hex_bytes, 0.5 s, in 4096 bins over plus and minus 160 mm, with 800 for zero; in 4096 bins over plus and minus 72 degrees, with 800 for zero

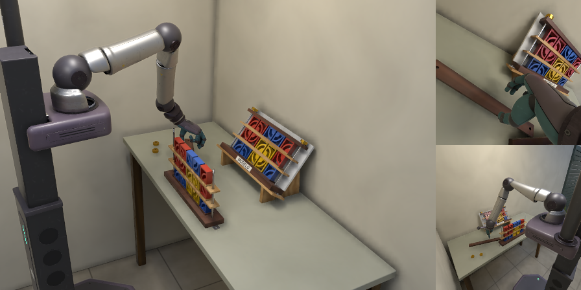R -82 877 1718, 0 100 -1, 99 0 16, 50, tips 15 14 124, 24 79 125, 6 80 125, -10 40 66, -22 39 59. Base. Camera 960, 2 45 89, 100 -4 0

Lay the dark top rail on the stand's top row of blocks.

86080594A7FA8008237AB800800800800800800800800800800800800800800800800800800
